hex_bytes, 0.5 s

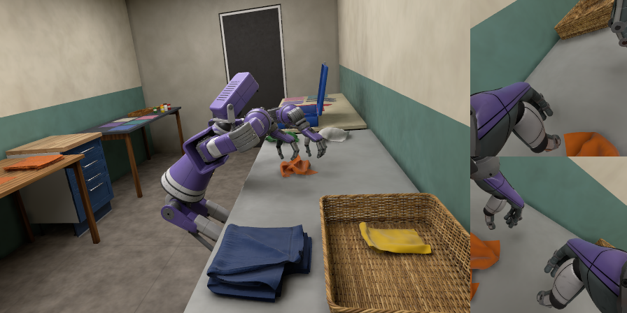R 190 464 1482, 0 100 1, 94 0 -34, 35, tips 15 22 124, 21 72 125, 4 72 125, -13 73 121. L 340 510 1609, 1 100 0, -71 1 70, 36, tips 15 -21 124, 21 -72 125, 4 -73 125, -13 -73 122. Base. Camera 608, -3 28 96, 99 12 0

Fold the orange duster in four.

800800800800800800A33800800800800800800800800800800800800859778A2681680B94D9EB800800800800800800800800800800800800800800800
